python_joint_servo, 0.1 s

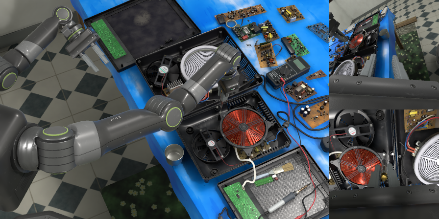R joints 55 39 30 27 -93 -154, 636 -531 160, -1 0 -100, 73 68 -1, 14. L joints 56 -7 44 65 -100 55, 575 -107 223, -38 -80 -46, -60 59 -54, 35. Torso joints 694. Camera -436 -741 1699, 51 20 -83, 34 -94 -2
right.servo_j([0.954, 0.680, 0.529, 0.474, -1.621, -2.692])
right.gripper.move(0.014)
left.servo_j([0.970, -0.128, 0.760, 1.136, -1.737, 0.965])
left.gripper.move(0.035)
torso.move(0.694)

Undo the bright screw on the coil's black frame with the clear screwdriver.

right.servo_j([0.951, 0.680, 0.519, 0.483, -1.607, -2.900])
right.gripper.move(0.000)
left.servo_j([0.973, -0.128, 0.754, 1.137, -1.736, 0.963])
